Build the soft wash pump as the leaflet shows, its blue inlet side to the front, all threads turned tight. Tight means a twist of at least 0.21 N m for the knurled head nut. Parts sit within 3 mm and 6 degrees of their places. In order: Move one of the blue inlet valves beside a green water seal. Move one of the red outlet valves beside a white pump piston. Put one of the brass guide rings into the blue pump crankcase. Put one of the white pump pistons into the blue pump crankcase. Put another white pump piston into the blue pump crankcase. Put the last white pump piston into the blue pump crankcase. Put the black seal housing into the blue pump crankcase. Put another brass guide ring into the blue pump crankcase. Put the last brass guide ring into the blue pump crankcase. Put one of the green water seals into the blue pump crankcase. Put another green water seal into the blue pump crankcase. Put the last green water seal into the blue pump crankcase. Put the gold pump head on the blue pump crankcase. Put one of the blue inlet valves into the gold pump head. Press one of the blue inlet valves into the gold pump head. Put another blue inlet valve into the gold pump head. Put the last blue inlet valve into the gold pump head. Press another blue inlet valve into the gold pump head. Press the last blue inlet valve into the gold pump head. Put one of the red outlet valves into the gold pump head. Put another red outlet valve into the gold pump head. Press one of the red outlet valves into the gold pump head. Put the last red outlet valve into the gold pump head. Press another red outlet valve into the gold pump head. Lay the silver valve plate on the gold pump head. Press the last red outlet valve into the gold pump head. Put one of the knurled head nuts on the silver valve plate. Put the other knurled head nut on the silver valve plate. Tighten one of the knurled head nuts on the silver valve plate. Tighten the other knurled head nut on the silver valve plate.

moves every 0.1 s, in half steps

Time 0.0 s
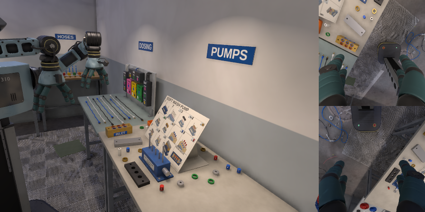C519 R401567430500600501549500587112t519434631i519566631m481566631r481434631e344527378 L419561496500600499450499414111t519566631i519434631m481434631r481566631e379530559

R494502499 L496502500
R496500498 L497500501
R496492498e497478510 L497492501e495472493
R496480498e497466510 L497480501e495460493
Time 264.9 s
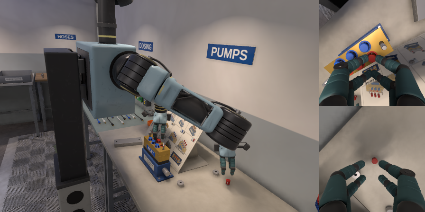C519 R582635434514599497478500402028t518478631i519522631m481522631r481478631e549560368 L505616466499600497509503600010t518513629i519487630m481495627r481505627e465562532

R495508502508544520500
R496512500507542517500
R497518501508536515500
R498520499505526512500
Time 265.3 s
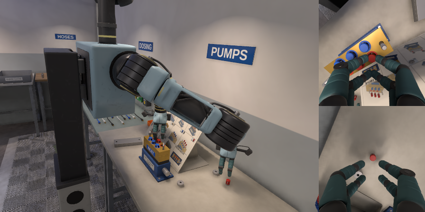C519 R581636434503600499456500410028t518478631i519522631m481522631r481478631e548561369 L505616466499600497509503600010t518513629i519487630m481495627r481505627e465562532

hold
R499508502
hold
hold
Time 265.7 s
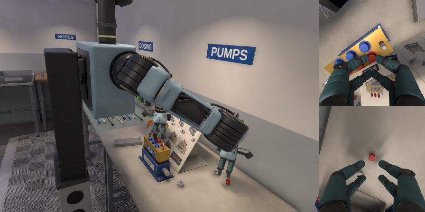C519 R581638434500600500450500413028t518478631i519522631m481522631r481478631e548562370 L505616466499600497509503600010t518513629i519487630m481495627r481505627e465562532

hold
R502518501 L497508501t500483492i500527485m500520488r500480488
R503534499 L497502501t500498499i500503499m500502499r500498499e506482506
R502546501 L499498502t500502500i500498500m500498500r500502500e508480506
R500546500 L499494502t500503500i500498500m500497500r500503500
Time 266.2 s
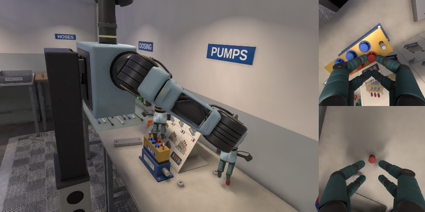C519 R582642434500600500450500413028t518478631i519522631m481522631r481478631e547564371 L505616466500600497509503600014t518515629i519485631m481493628r481506628e465562533

R499534502 L499484502503500499500
R497524501t500506500i500496500m500494500r500505500 L500476504504500500500t500501500
R498514499 L501478519504500500500t500498500
R500510500t500506500i500496500m500494500r500505500 L503484533t500500501i500499500m500495502r500506502
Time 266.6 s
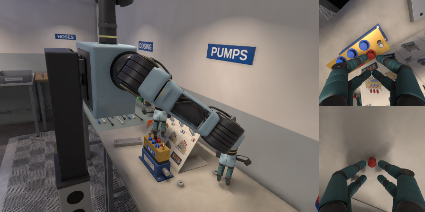C519 R581646434500600500450500413021t518482631i519520631m481519631r481481631e546565373 L505612467500600499509501600016t518516629i519483631m481492627r481508627e466560533

Rt500504500i500496500m500495500r500505500 L503494529t500501501i500498500m500492502r500508502
Ri500496500 L500502516t500503501m500491503r500509503
Rt500503499i500497499m500496499r500504499 L500508504
Rt500507497i500491497m500490496r500509496 L498512499t500502501m500496502r500504502
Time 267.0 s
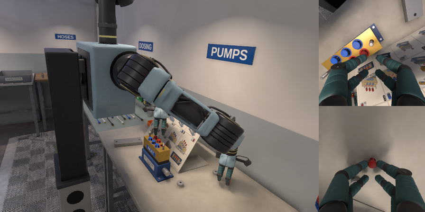C519 R582647434500600500450500413015t518485632i519517631m481514631r481486631e546565373 L506611471500600499509501600019t518518630i519482631m481484630r481516630e464559535

R500496500t500510496i500487495m500487494r500512495 L499514497m500497501r500503501
R500490500t500507497i500490496m500491496r500508496 L498516499
R499480502m500496499r500504499 L498518499
R499474502t500505498i500491497m500499500r500501500 L497520501i500499501
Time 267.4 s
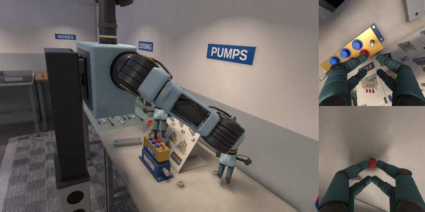C519 R582645434500600500450500413013t518487630i519516631m481506628r481493628e547565372 L506613470500600499509501600020t518519631i519482630m481481631r481519631e464559535

R499470502i500492497 L497524501
R499470502t500505499m500499500 L498526504i500497502
R501478503i500492498m500501500r500501500 L498526504503500499500i500495503
Rt500504499i500493498r500499500 L499526506i500494504
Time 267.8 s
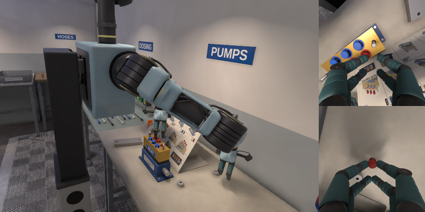C519 R581640433500600500450500413013t518487631i519516631m481507628r481492628e547563370 L506614470499600499509502600017t518519631i519485628m481481631r481519631e464560534

Ri500494498m500501500 L499526506i500492505
Rt500503499i500495499m500502501r500497501 L498524508i500491506
Rt500502499i500496499m500503501r500497501 L498512508i500490507
R501502503i500497499r500497501 L498498508i500489507
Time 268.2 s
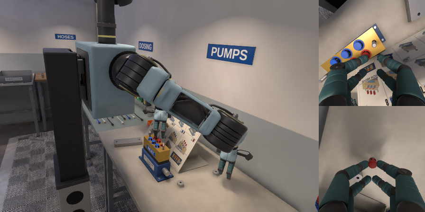C519 R581639433500600500450500413014t518487631i519517631m481509629r481490629e547563370 L506614470499600498509502600017t518519631i519485628m481481631r481519631e464560534

Rt500501500m500503501r500497501 L499490506i500489507
Rt500502500i500495499m500501501r500499501 L497486501i500489506
Rt500504499i500493498m500498500r500502500 L496488482
Rm500497499r500503499 L494490465i500497501
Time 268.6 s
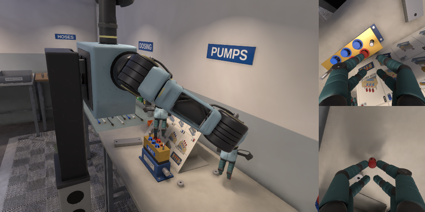C519 R582640434500600500450500413014t518486631i519516631m481510630r481489630e548563370 L506611470499600500509501600028t518519631i519475635m481481631r481519631e465559534

Ri500494498m500498499r500502499 L495496468i500504497
Ri500495499m500501500r500499500 Li500506496
Rt500503499i500496499 Li500506496
Rt500502499i500497499m500503501r500498501
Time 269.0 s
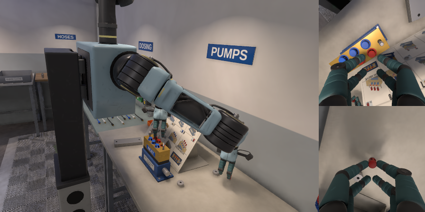C519 R582639434500600500450500413014t518486631i519517631m481509629r481490629e548563370 L506611466500600500509500600023t518519631i519479632m481481631r481519631e467560532

Rr500498501
Ri500497499r500498501
R495492502500504500500t500502500i500498499 L497492501
R484476505500512500500i500496499 L496470503
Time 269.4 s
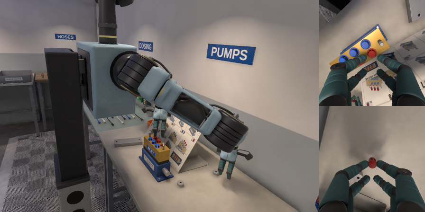C519 R581639434500600500450500414015t518486631i519517631m481511630r481488630e548562370 L505610466500600500509500600021t518519631i519481631m481481631r481519631e467560532

R468462510500522500500m500499500r500501500 L489456517500498500500
R450454512500534500500r500501500 L473454538500492500500
R435454515500542500500i500497499m500500501r500499500 L455472562500488500500t500512500i500488500m500488500r500512500
R426458519500546500500m500501500r500499500 L439498585500484500500t500523500i500477500m500477500r500523500
